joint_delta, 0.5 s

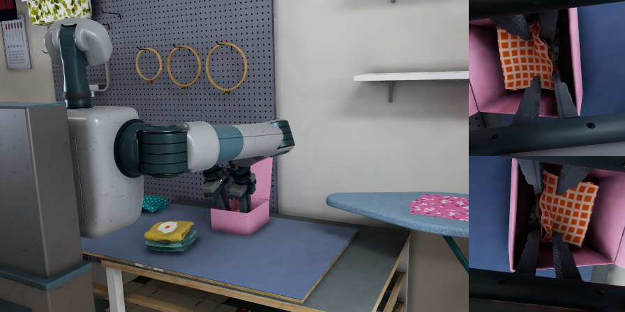R joints 87 14 -112 70 80 -53 -28, 784 -49 70, 32 10 -94, 95 -1 32, 22. L joints 72 16 -83 71 61 -71 -32, 776 37 71, 32 -11 -94, -95 -3 -32, 22. Torso joints 658. Base. Camera -725 -896 657, 84 50 -20, 50 -86 -4

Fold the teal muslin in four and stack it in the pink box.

R485466538381648406350500 L515454522380613426400500 T501 B500500500
